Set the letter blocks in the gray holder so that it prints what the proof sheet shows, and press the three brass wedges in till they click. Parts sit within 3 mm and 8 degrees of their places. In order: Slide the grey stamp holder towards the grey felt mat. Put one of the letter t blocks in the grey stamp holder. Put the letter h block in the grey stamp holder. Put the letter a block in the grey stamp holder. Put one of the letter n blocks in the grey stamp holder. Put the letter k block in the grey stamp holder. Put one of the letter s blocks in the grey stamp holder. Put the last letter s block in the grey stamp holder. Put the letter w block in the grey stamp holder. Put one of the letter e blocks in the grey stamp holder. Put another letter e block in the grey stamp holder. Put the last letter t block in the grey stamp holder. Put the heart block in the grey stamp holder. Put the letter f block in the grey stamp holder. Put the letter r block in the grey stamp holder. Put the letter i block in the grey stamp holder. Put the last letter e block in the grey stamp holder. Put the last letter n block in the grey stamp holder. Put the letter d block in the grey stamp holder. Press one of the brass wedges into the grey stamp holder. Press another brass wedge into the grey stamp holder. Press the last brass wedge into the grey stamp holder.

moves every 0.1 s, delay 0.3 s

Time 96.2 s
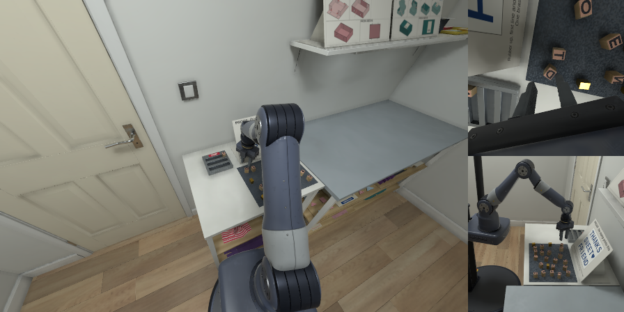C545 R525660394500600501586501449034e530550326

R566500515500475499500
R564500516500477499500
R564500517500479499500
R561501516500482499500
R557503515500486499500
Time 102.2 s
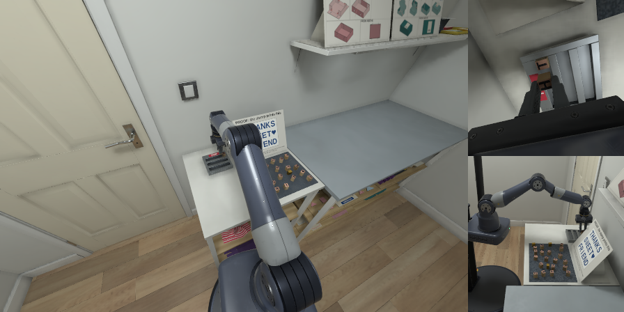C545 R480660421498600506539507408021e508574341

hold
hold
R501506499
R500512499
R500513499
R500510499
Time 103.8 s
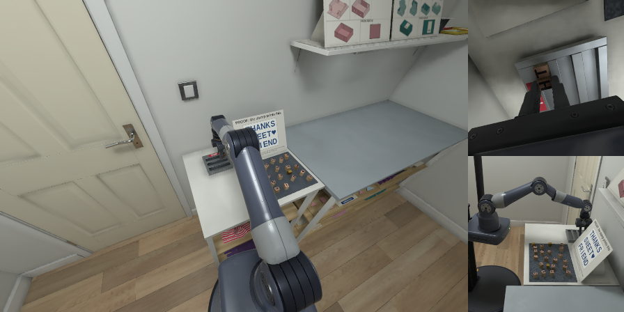C545 R481669421499600500539501408021e507583345

hold
R502501500499501500510
R502501500499501500508
R501500499500500500500
hold
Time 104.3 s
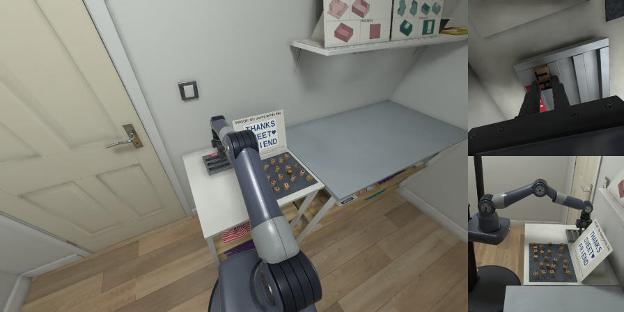C545 R481669421500600500539501408021e507583345

R502490498501498500505
R505476497500496500500
R517472490500487500500
R535480478500473500500
R545490470500463499500
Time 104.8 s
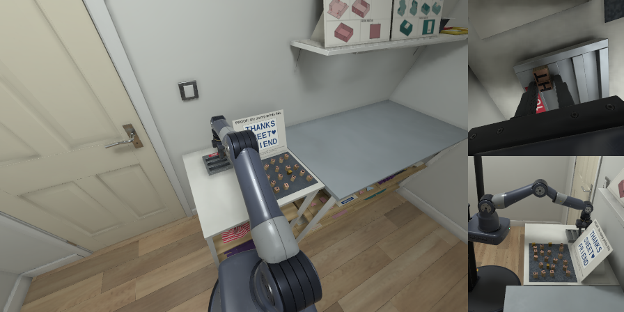C545 R482667421500600500540500409034e507580344

R547496470500457499500
R545500471500454499500
R542501473500455500500
R543501474500454499500
R545501477500455499500
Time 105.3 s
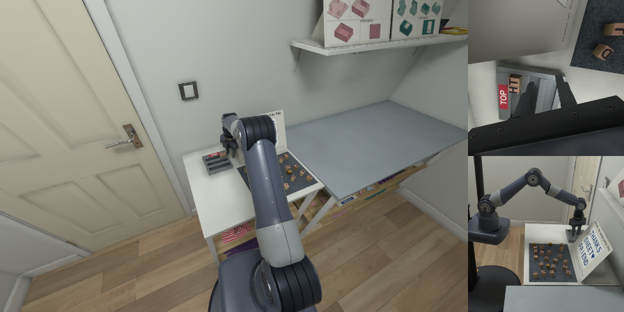C545 R501660408500600500586500448034e519560334

R549501479500456499500
R556501480500458499500
R560500485500469499500
R563500491499485499500
R564499498499498499500
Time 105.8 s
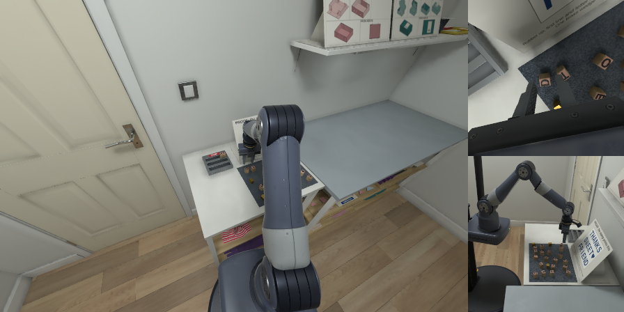C545 R526661395500600501595500530034e532551327

R565499504500507499500
R561500508500512500500
R555502508500512500500
R546504507500509499500
R533507505500506499500
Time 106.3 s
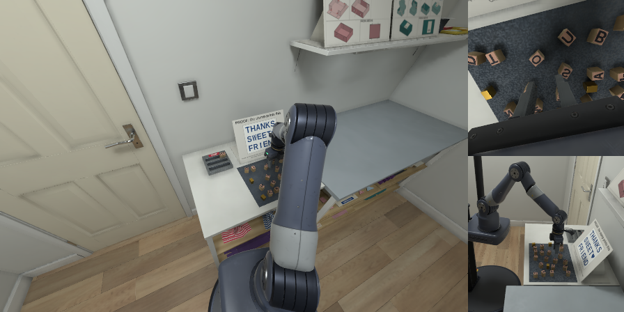C545 R560661394500600500590500543034e548553327

R519506502500504499500
R508502500
hold
hold
hold
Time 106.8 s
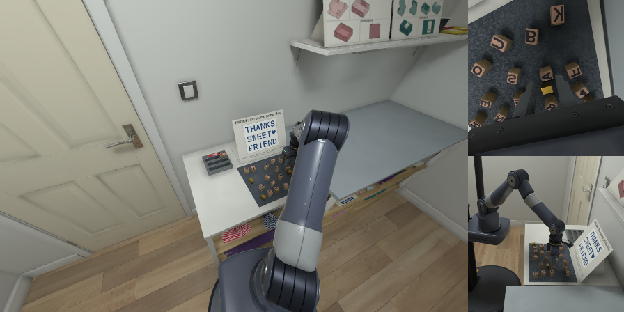C545 R579664397500600500595500531034e556558330

hold
R499500499
R498500499
hold
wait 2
R500506499
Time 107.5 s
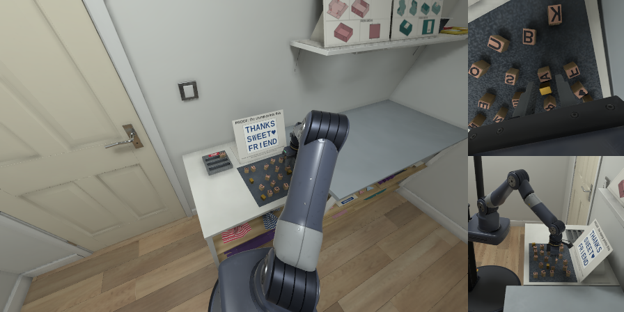C545 R579664397500600500595500531034e555558330

R500513500500499501500
R500515500
R500513500
R500510499
R500505499501500500466
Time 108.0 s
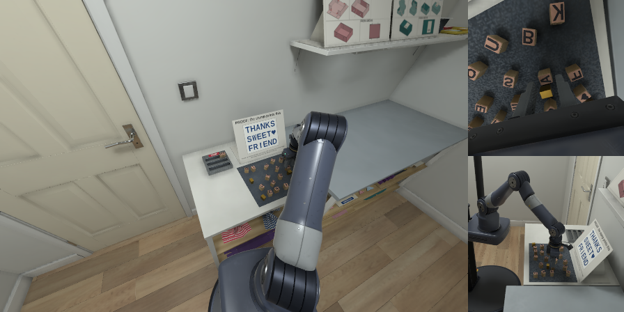C545 R579668397500600500595500531034e556560332

hold
R500500499
hold
R500497499
R500484499
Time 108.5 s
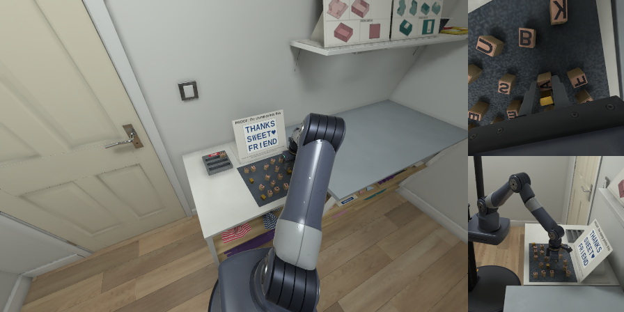C545 R579671397500600501595500531021e557561333

R497470499
R482464500500504500500
R465469502500509500500
R449480504500514500500
R441493504501518501500
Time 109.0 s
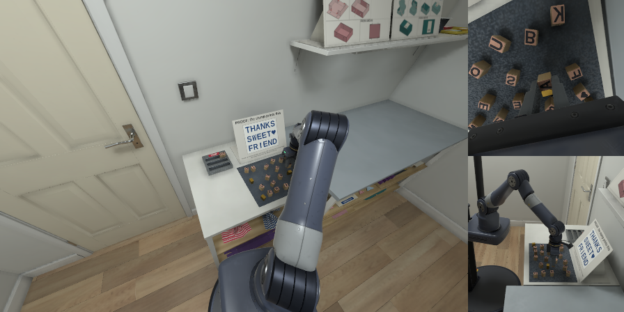C545 R575661397500600501596500529021e554556329

R437500504501523502500
R438500505501526502500
R438500505501528502500
R439501505501530502500
R438501506501532503500
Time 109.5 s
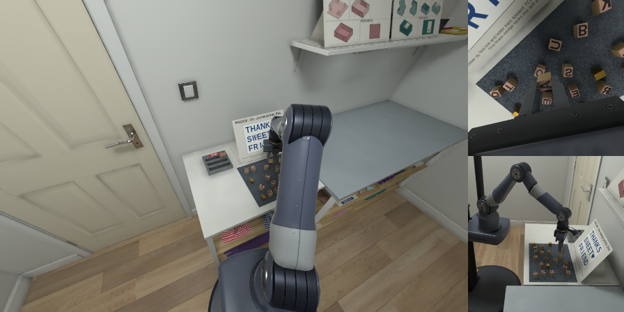C545 R544657400500600502600501492021e539552328

R438500507501532503500
R439499509501532503500
R440500511501531502500
R440499516501529502500
R443499521501526503500
